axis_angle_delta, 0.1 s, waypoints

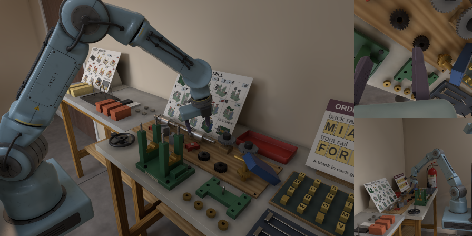R 570 -239 1017, 31 0 -95, 78 -58 25, 57. Base. Camera 0 -670 1369, 64 64 -42, 71 -71 -1

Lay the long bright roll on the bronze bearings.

position: 3.9 4.2 -2.5; rotation: -0.23 0.46 0.86 11.4
base: 0.0 0.1 0.0
